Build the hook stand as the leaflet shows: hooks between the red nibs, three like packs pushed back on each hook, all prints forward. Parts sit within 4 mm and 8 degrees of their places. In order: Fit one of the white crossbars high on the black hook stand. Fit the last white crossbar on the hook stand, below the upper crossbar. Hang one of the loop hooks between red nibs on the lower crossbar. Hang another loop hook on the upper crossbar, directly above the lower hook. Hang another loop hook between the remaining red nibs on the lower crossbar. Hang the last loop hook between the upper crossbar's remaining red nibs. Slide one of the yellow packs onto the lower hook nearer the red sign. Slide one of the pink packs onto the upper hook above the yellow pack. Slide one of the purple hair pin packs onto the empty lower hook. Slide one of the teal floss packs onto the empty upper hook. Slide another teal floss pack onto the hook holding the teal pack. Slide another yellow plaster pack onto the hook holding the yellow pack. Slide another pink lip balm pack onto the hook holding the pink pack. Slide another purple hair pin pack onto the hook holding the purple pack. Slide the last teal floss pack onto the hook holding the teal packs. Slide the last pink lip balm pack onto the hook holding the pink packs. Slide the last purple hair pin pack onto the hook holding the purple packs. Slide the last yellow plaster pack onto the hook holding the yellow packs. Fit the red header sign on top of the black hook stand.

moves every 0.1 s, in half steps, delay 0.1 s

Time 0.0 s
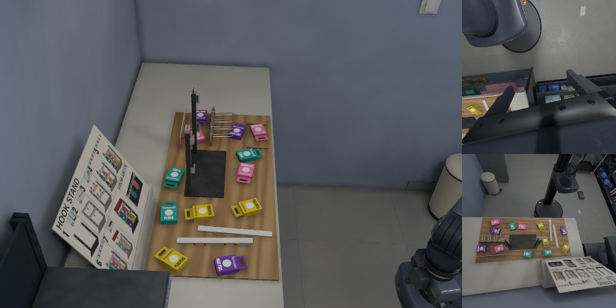C541 R607739397501600501514501401110e665665457

hold
B501497499
B505491497
R499500504 B510481494
B514472492
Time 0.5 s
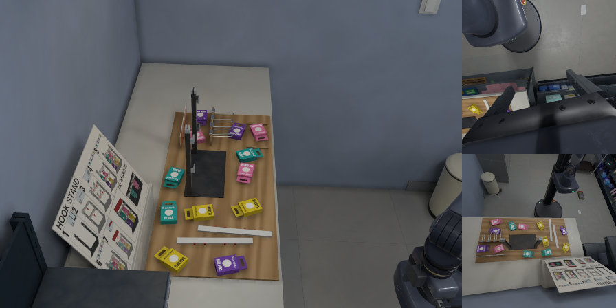C541 R605739399500600501514501401110e664665458

B518464489
B522456487
B525449485
B527445483
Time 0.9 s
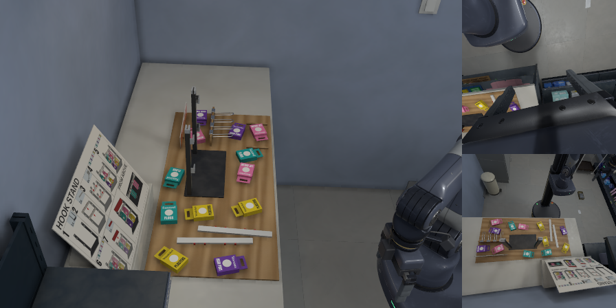C541 R593739418500600501510501401110e654665473

B528443482
B529440482
B530440482
B529441482
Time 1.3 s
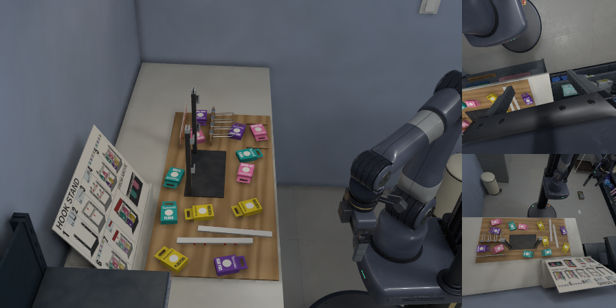C541 R575739446501600501505501400110e640665497

B527445483
B526449485
B523455487
B519462488
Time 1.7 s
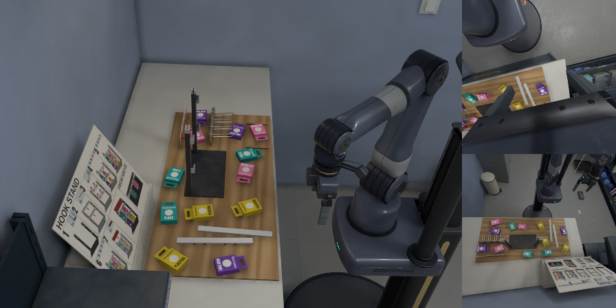C541 R560739473501600501500501400110e627665521

B515470490
B511478494
B506488497
hold
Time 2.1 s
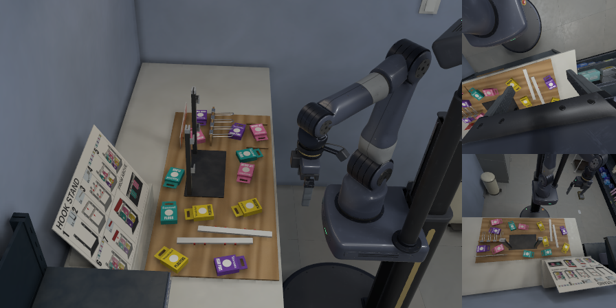C541 R553739487501600500497500400110e620665535

hold
hold
hold
R486512506
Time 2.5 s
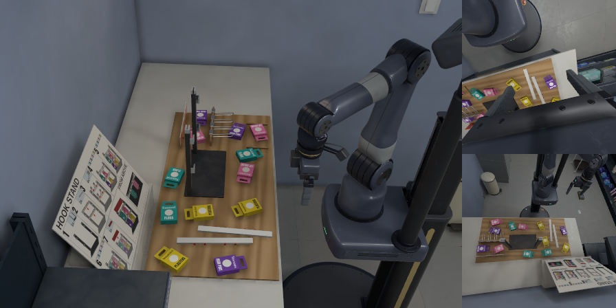C541 R553739487501600501497501400110e620665536

R469528512500500500460
R447550518500500500460
R428570526500498500460
R420582529500498500460
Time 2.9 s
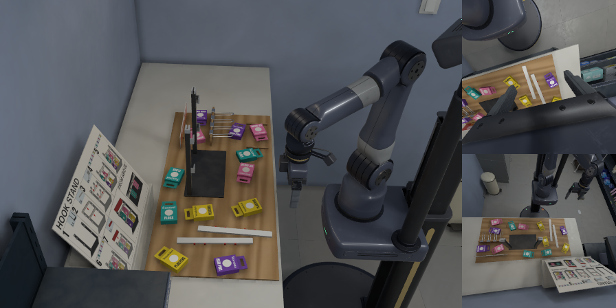C541 R545747490501600501498501400096e615665532

R417586529499500501460
R417588529500498503460
R420586529500498503463
R421588527
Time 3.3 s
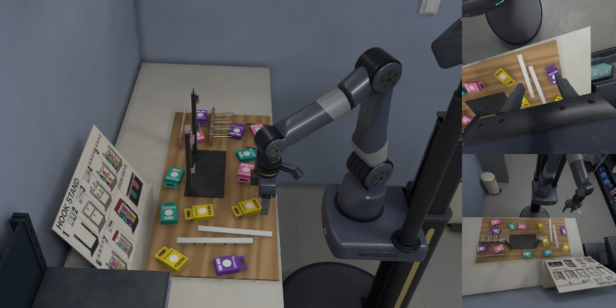C541 R527766496501600500499500400060e598666524

R421590527500498503500
R420590526
R421590527
R424592527
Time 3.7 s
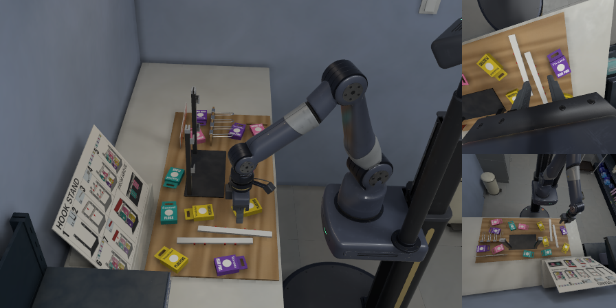C541 R510786501501600500500500400036e576673520

R428592526499498501500
R438582521
R451572517
R472550509
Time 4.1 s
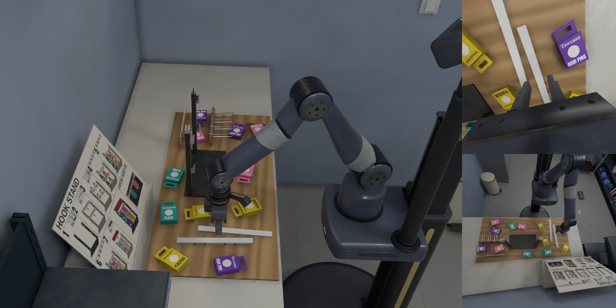C541 R495805506501600499501499400036e556686519

R486532506
R496512504
hold
hold
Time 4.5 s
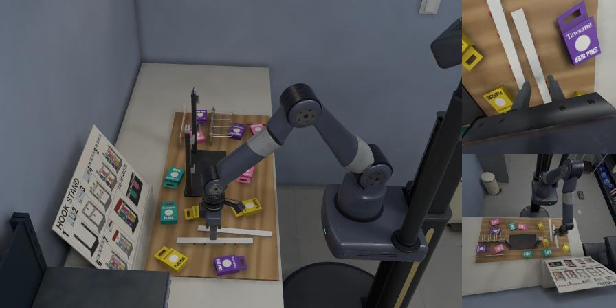C541 R492812507501600499501499400036e550691519

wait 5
R504498501
hold
R501498501
hold
R501502501
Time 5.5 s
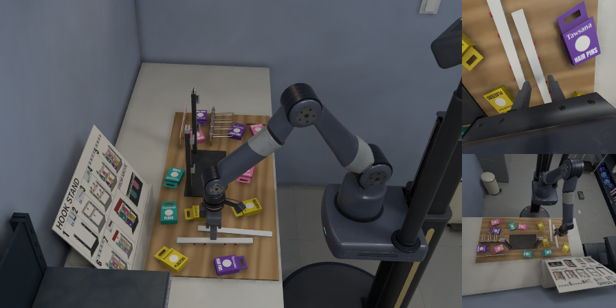C541 R492811507500600499501499400036e550691519

R504514501500498500500
R507528501
R510540501
R507542501501498501500
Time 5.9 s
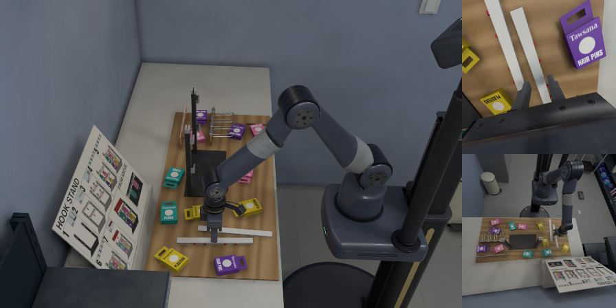C541 R493816507501600500502500400036e548693519

R504530501
R501516501500500500500
R501506501
hold
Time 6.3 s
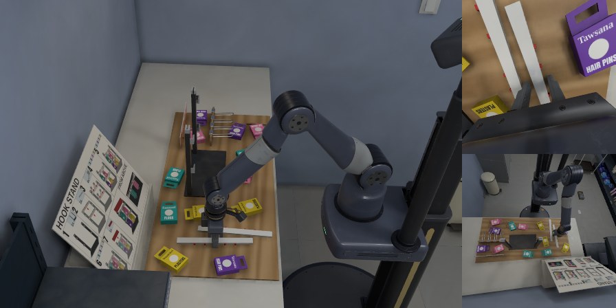C541 R494822507501600500502500400036e545696518

R501498501500500500464
hold
hold
hold
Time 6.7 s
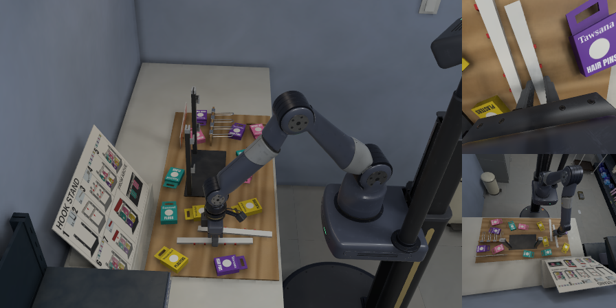C541 R494822507501600500502500400022e545696518

hold
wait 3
R501488501
R501474501
R503448506494504506500
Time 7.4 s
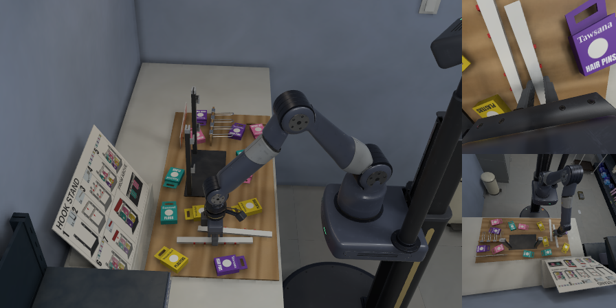C541 R494820507501600500502500400021e546696518

R507424515489512512500
R519406543479522522500
R528406569470530529500
R529410583464536535500
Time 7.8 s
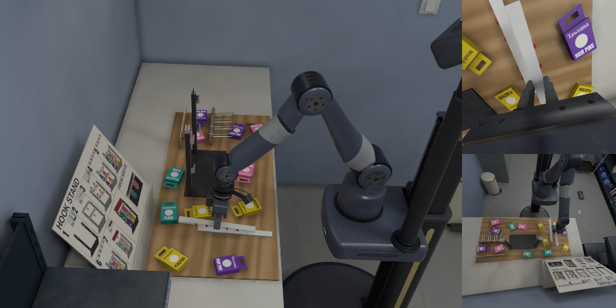C541 R496804513488599489491488401021e557684524

R525418584464538538500
R517426580464538538500
R512434575465536536500
R506434578464536535500
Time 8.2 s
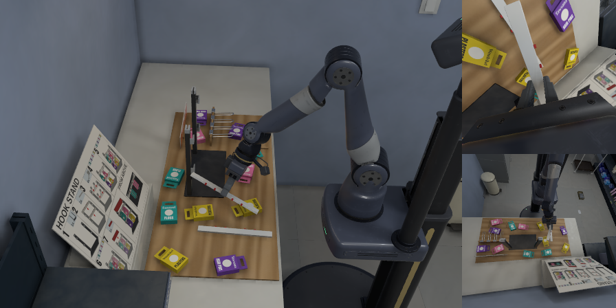C541 R501786531456585471472456415021e578672537

R501430583461538538500
R492424595459542543500
R483420605459546546500
R471420611456546546500
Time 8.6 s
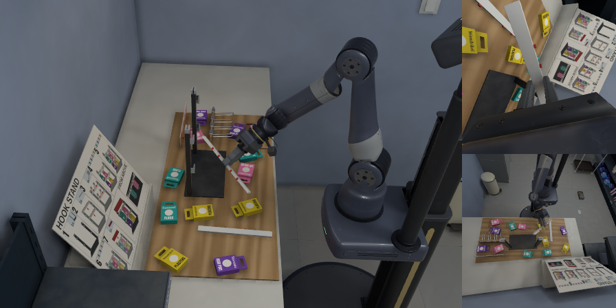C541 R500771551424557468467425442021e588669544

R460422614454546548500
R446426617457546545500
R438436612460542542500
R430454596465534536500
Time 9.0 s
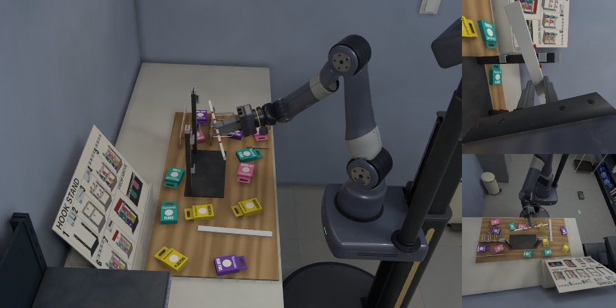C541 R491754576403520487483404480021e586672553

R428472575474526527500
R440488545482518519500
R461500518489510512500
R480502503
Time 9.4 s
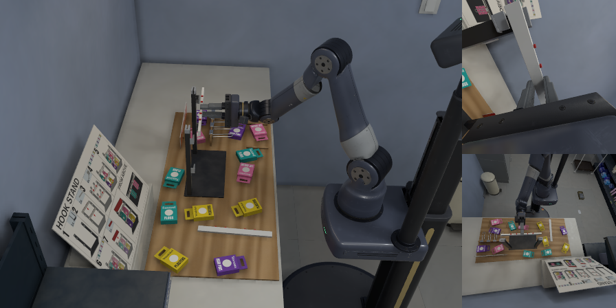C541 R478750591400501503498400498021e575678560

hold
hold
hold
hold
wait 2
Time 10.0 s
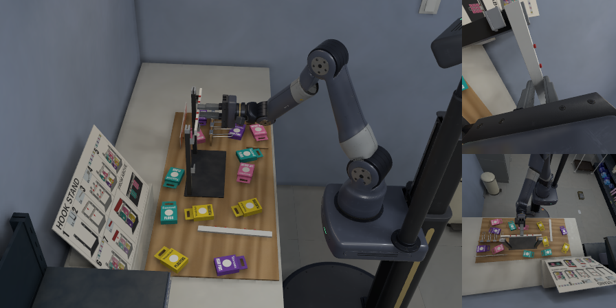C541 R476750591400500503500400500021e573679561

hold
hold
R500500497
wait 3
R499498499
R494500500499502501500
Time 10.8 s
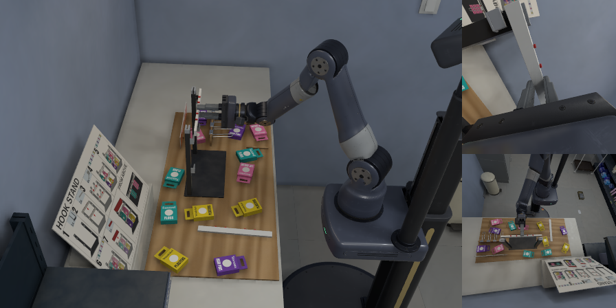C541 R476750590400500503500400500021e573680561

R492502500
R490504499
R490504499499500499500
R490502499
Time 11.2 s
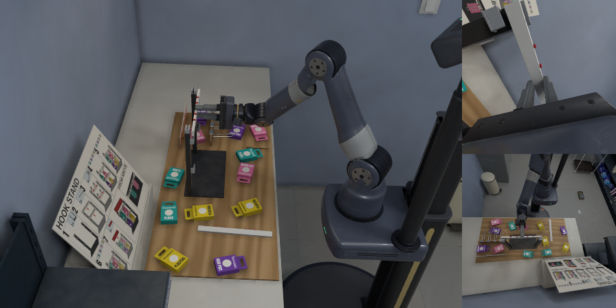C541 R474751590400500504500400500021e571680561

R493504499
R499506499
R500506500
R499504501
